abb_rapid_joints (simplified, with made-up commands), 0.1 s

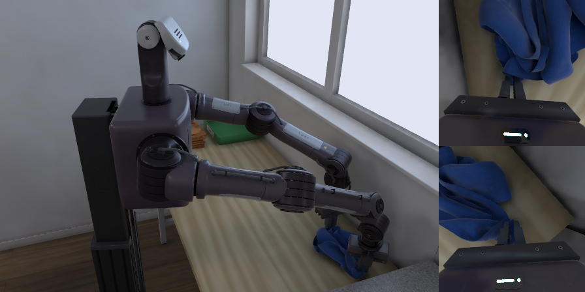R joints 84 7 -127 41 -43 28 -106, 658 -95 16, 11 24 -97, 91 -41 0, 9. L joints 80 1 -114 35 -67 13 56, 614 95 14, 1 1 -100, -96 -29 -1, 7. Torso joints 740. Base. Camera 166 -949 892, 5 89 -45, 100 -6 -1
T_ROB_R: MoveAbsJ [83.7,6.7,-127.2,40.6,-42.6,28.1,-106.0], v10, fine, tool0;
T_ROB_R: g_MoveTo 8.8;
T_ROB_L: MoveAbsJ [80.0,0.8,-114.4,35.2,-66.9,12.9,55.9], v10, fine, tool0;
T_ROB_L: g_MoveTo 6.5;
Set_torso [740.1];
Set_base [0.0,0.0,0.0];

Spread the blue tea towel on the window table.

T_ROB_R: MoveAbsJ [83.4,6.8,-127.2,40.9,-42.5,27.8,-105.9], v50, fine, tool0;
T_ROB_R: g_MoveTo 4.2;
T_ROB_L: MoveAbsJ [79.8,1.1,-114.3,35.6,-66.9,12.8,56.0], v30, fine, tool0;
T_ROB_L: g_MoveTo 7.6;
Set_base [-0.1,0.1,0.0];
